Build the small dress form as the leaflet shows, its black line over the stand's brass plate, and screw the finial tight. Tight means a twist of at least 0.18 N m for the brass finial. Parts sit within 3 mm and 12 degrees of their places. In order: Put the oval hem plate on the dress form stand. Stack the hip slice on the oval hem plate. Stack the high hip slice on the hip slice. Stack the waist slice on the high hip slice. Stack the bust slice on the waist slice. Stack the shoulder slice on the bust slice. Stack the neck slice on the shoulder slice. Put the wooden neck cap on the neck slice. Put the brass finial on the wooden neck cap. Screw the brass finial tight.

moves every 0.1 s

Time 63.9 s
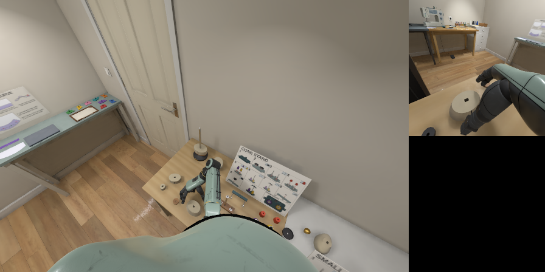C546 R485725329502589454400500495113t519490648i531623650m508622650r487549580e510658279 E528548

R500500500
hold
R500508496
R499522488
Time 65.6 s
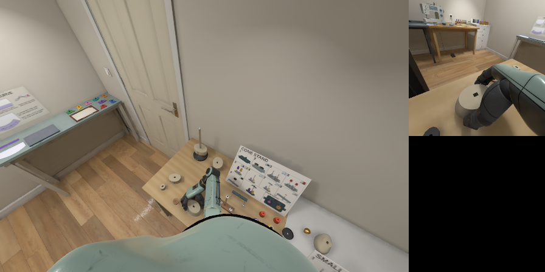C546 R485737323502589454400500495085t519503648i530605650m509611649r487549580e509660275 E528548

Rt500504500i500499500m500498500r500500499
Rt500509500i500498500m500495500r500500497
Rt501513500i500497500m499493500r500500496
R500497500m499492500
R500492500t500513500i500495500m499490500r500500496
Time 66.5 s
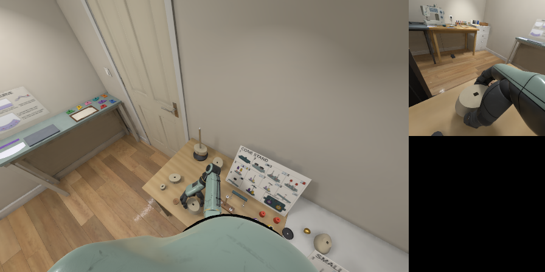C546 R485727323502589455400500495078t520507649i531601650m508608650r487549572e509660272 E528548

R500498500m501491499r500501497
hold
Rt499511500r500501497
R499493503500502500500t499510500m500492499
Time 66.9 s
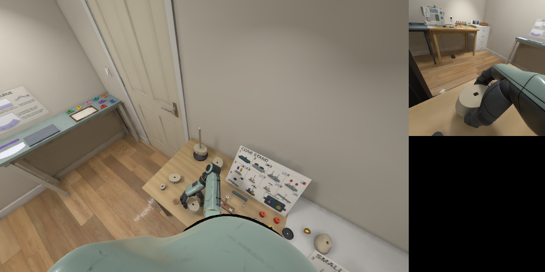C546 R484727323502589454400500496077t519508649i531601650m508608650r487550569e509660271 E528548

R497481509500507499500i500499500r499501498
R495478514500512499500t500509500m500493500r499502499
R494485518501516500500
R494492521501518500500t500508500
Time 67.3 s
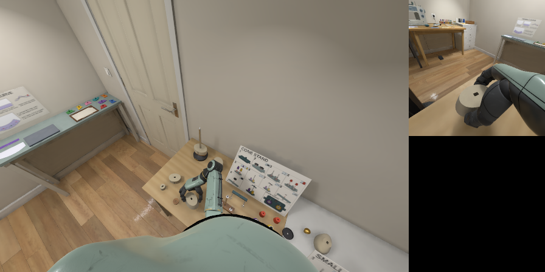C546 R482719330494589455401501516077t519508649i531601650m508608650r486552568e510661270 E528548

R493495522501519500500
R493496521501519500500
R494498520501518500500
R494499520501518500500
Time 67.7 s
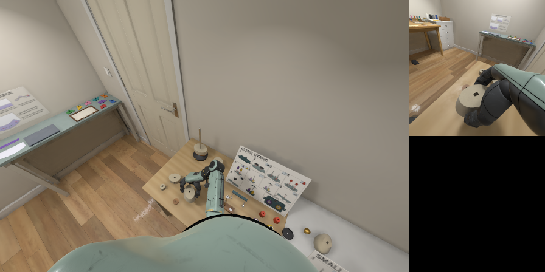C546 R478718340482590459409501542077t519508649i531601650m508608650r486552568e510661269 E528548

R494499521501519500500
R494499520501519499500
R494499520501519499500
R495499520502519500500
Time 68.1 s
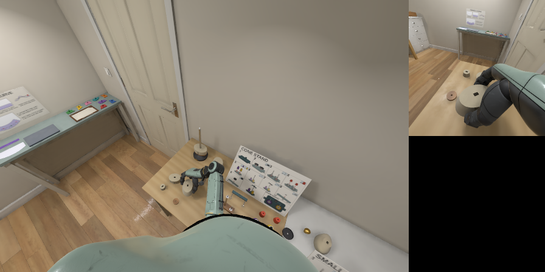C546 R475717349472590467425501567077t519508649i531601650m508608650r486552568e510662266 E528548

R495498520502518500500
R496497519501518499500
R496496520501519499500
R497494520501519500500
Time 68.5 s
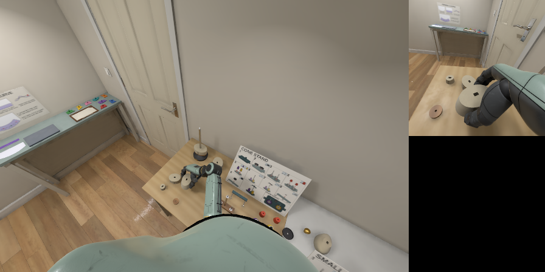C546 R473716358464590477447501585077t519508649i531601650m508608650r486552568e509662263 E528548

R498493519501519500500
R499491518501518499500
R499489518501518499500
R500486519501519500500
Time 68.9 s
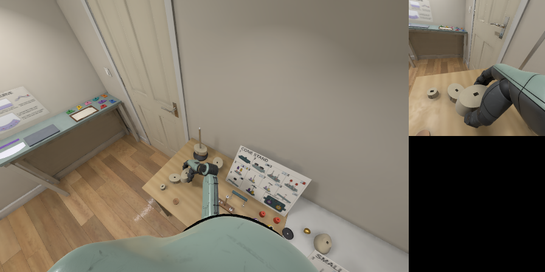C546 R472711367460591488473501596077t519508649i531601650m508608650r486552568e508663261 E528548

R502484519501519500500
R504481518500518500500
R504479517500518500500
R505476518501519501500
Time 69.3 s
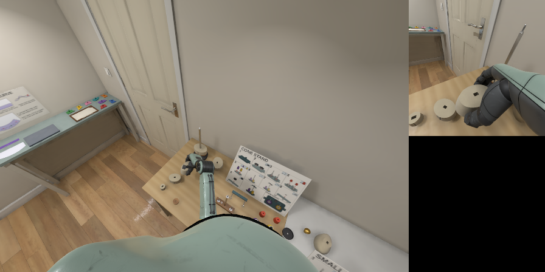C546 R474703376457590500501501600077t519508649i531601650m508608650r486552568e507663260 E528548

R506474518501519501500
R508472517501518500500
R508469517501518500500
R508468517501518500500
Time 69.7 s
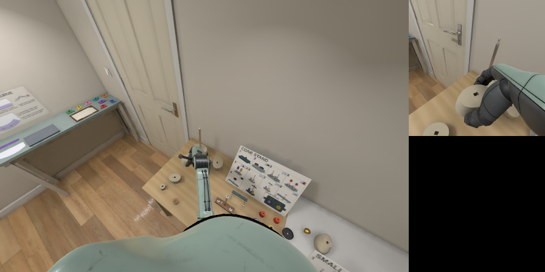C546 R477692383458590512526500597077t519508649i531601650m508608650r486552568e506662263 E528548

R508469517501518500500
R508469518500518500500
R508468518500518500500
R508468519501518499500
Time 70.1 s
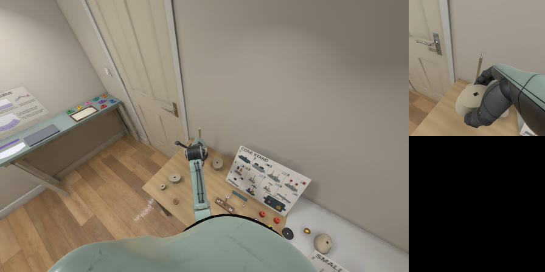C546 R481676393463589525555499583077t519508649i531601650m508608650r486552568e504660271 E528548

R508470519501518499500
R508471520500519499500
R507472521500519500500
R508474523500518500500
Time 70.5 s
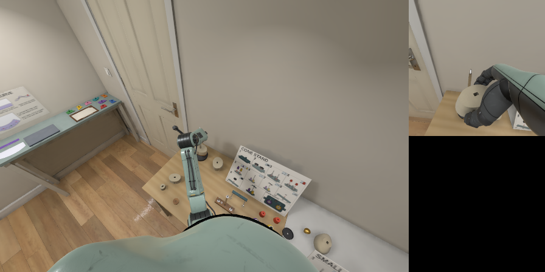C546 R485663402472589536577498564077t519508649i531601650m508608650r486552568e499656284 E528548

R508475525500518499500
R508477526500518499500
R508479526501518500500
R508482526501518500500
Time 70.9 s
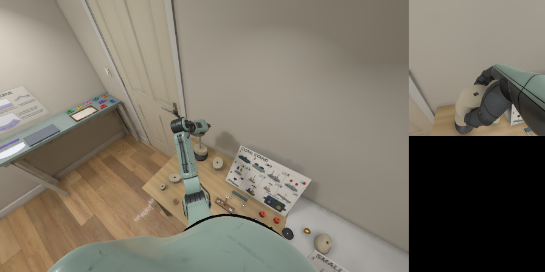C546 R489653414483589543591498540077t519508649i531601650m508608650r486552568e494648299 E528548

R508484527500518500500
R508490525500516500500
R507500521501513499500
R504505514501509499500
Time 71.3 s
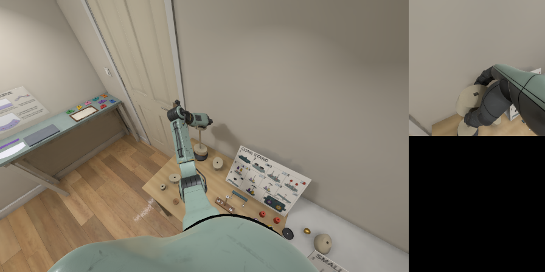C546 R493651424493589545598497519077t519508649i531601650m508608650r486552568e489638312 E528548

hold
R501499500
hold
hold
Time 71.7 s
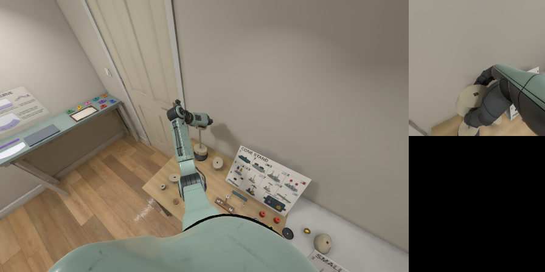C546 R493651425494589546598497517077t519508649i531601650m508608650r486552568e489636314 E528548

R500503500
R499506500
R499508500
R500510499
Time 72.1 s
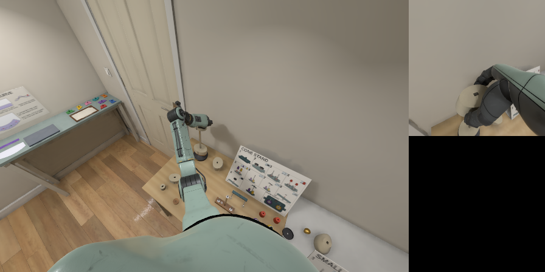C546 R493654425494589546598497517077t519508649i531601650m508608650r486552568e489637313 E528548

R501512499
R500513500
R500512500
R500510499
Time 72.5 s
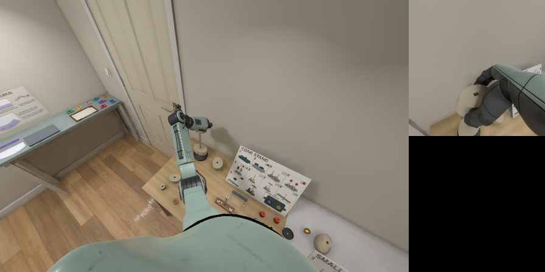C546 R493660425494589546598497517077t519508649i531601650m508608650r486552568e489638311 E528548

R500505499
R500501500
hold
hold
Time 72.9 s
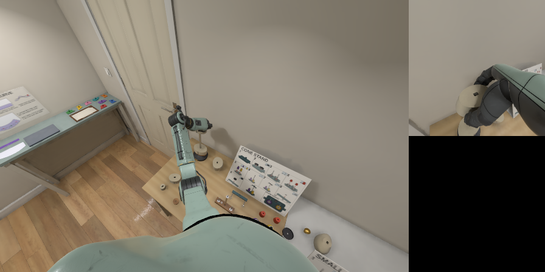C546 R493661425494589546598497517077t519508649i531601650m508608650r486552568e489639311 E528548

R500515500t501508500i499500500
R501532500
R501544500500501501500
R500548500
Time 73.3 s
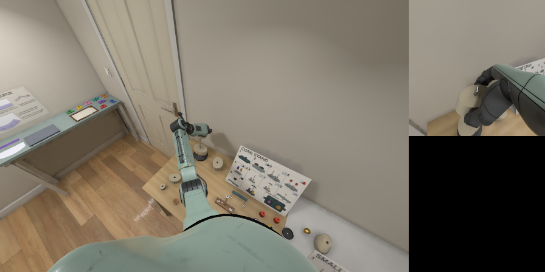C546 R493675425494589546599498517077t520508649i530601650m508608650r486552568e490641309 E528548

R500551500501500500500
R500551500
R501550500
R501548500
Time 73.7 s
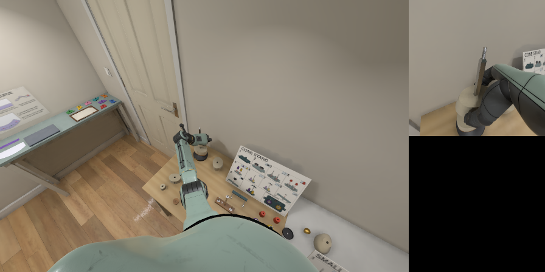C546 R493698425494588546599498517077t520508649i530601650m508607650r486552568e491642307 E528548

R500541500t499507500i501500500m501495499
R500534500
R500524500
R501516500t500505500m500496500
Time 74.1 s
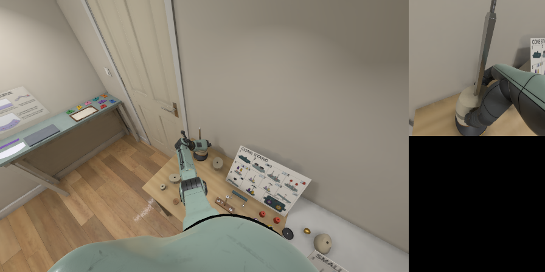C546 R493712425494588547599498517077t519508649i531601650m509608650r486552568e490639310 E528548

R501508500t500502500m500498500
R500502500t501500500m499500500
Rt501499500i500501500m500501500
Ri500502500
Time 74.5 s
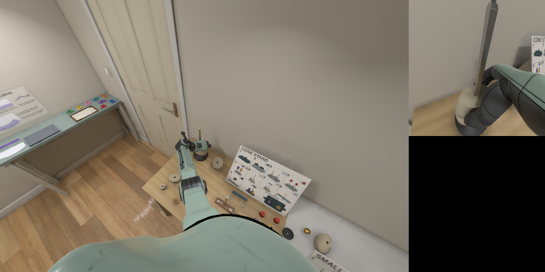C546 R493713425494588547599498517080t519506648i531601650m508609650r486552568e489639311 E528548

Rt500499500m500501500
Rt500497500i500504500m500503500
Rt500493500i500509500m500507500r500498503
Rt500490500i500512500m500509500r501497507
Rt501491500i500511500m500508500r501497508
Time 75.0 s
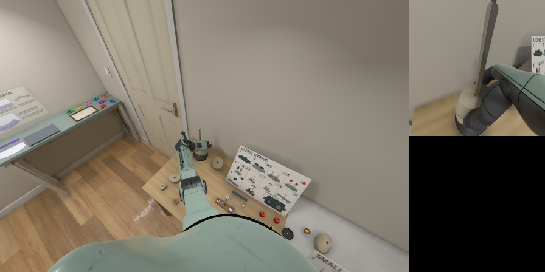C546 R493713425494588547599498517095t519499649i531611650m508616650r486550571e490639311 E528548

Rm500504500r500498507
Rt500499500m500501500r500500505
Rm500498500
Rr500500502
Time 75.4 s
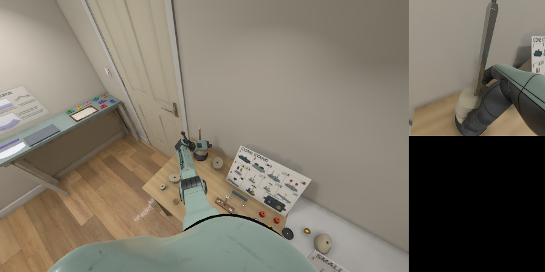C546 R493713425494588547599498517104t519495648i531617650m508619650r487549579e489639311 E528548

hold
hold
R501490494
R501479489
R501474484
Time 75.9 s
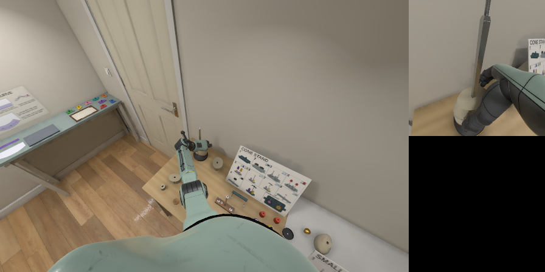C546 R493708423494588547599498517103t519495648i531617650m508618650r486548579e491642306 E528548

R500472482500498500500
R497476480500495500500t500502500i500497500m500497500
R490489477500490500500t500504501i500498500m500498500
R484502475500485500500t500501500i500499500m500499500
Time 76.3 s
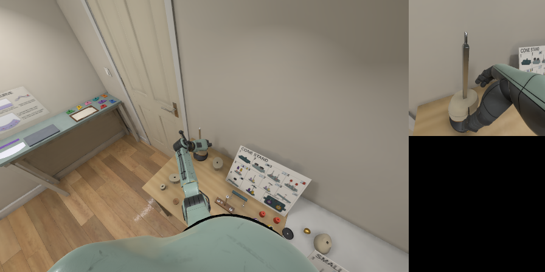C546 R491699414490588546597498525099t519497649i531615650m508616650r486548579e493651294 E528548

R480509475500482500500t500504500i500498500m500497500
R480512476501482500500i500495500m500495500
R482513475501482501500t500504500m500495500
R482512475500482501500t500505500i500495500m500495500
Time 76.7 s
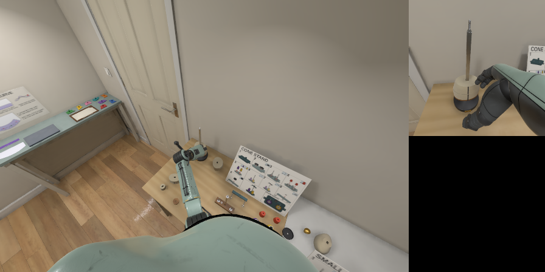C546 R482704403478588542587498550091t519501649i531611650m508612650r486548579e497658279 E528548

R482511474500482501500i500496500m500495500
R481512473500482501500t500504500i500498500m500498500
R480514473500482501500t500499500
R480513473500482502500t500501500i500499500m500499500
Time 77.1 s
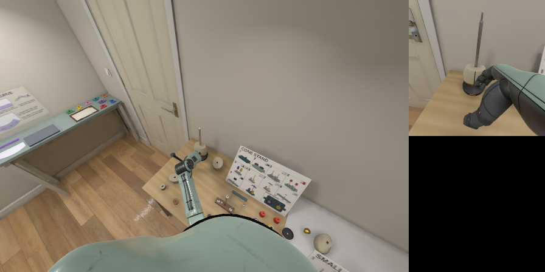C546 R473709391467588534570498571084t519505649i531608650m508608650r486548579e502662265 E528548

R481512473500482502500t500505500i500497500m500497500r500500499
R482510473500483501500t500499500i499500500m500499500r500500501
R482509473500483501500t500499500i500501500
R481509474500482502500t500498500i500501500r500500501
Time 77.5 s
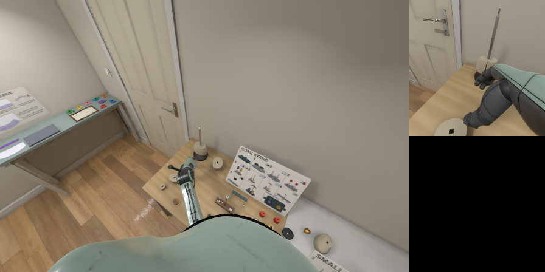C546 R465713378458588524549499587082t519505649i530607650m508606650r486548580e505663255 E528548

R481514474499482501500
R481519479499485501500
R483525487500490501500
R487524494500495501500
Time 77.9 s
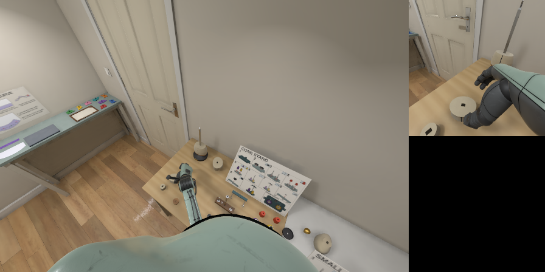C546 R456722369453587514529499596083t519505649i531607650m508607650r486548580e507663250 E528548

R494514498
hold
hold
hold
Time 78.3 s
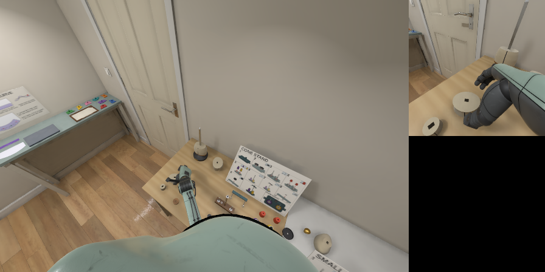C546 R455725368453587514527500596083t519505649i531607650m508607650r486548580e507663251 E528548

hold
R493513503
R486525505
R485526504
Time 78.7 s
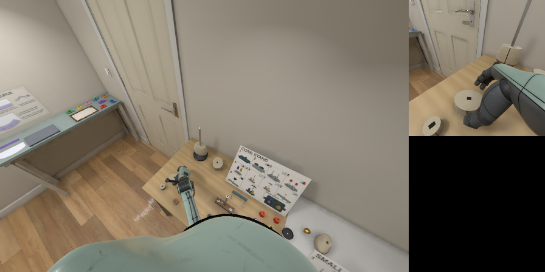C546 R452731370453587513527500596083t519505649i531607650m508607650r486548580e505663254 E528548

R489520503
R494510501500500500500
hold
R501500500
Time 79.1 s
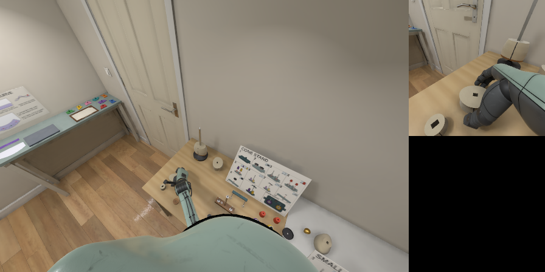C546 R449736370453587513527500596083t519505649i531607650m508607650r486548580e504663257 E528548

Rt500501500i500498500m500498500
Rt500505500i500495500m500495500
Rt500508500i500492500m500491500
Rt500511500i500490500m500490500
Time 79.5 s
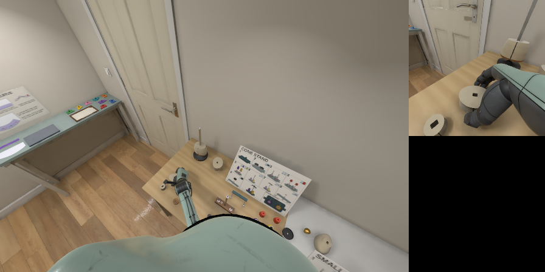C546 R449736370453587513527500596074t520509649i531602650m508602650r486548580e504663257 E528548

Rt500511500i500489500m500489500
Rt500510500i500489500m500494500
Rt500508500i500495500m500495500
Rt500499500i500500499m500499500
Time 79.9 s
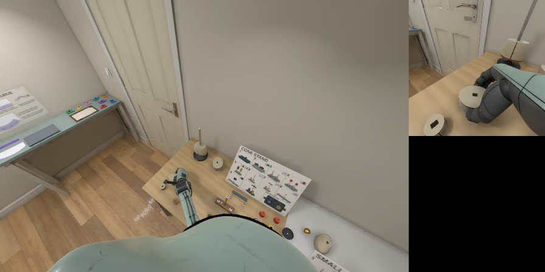C546 R449736370453587513527500596056t519517649i531592650m508593650r486548580e504663257 E528548

Rt500503499i500499499m500497499r500500499
Rt501507499i500496500m500495499r500500496
R500499500t501511499i500495500
R500494500r500500496
R500487500t500512499i499494500m500493499r500500497
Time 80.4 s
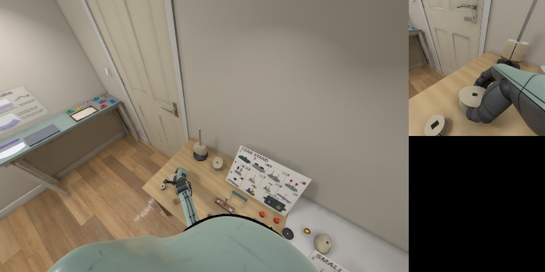C546 R449734370453587513527500596053t520520649i531591650m508592650r486548575e504663256 E528548

R500477500i499493499r500500497
R500472499m500492498r500501497
R500481499r500501497
hold
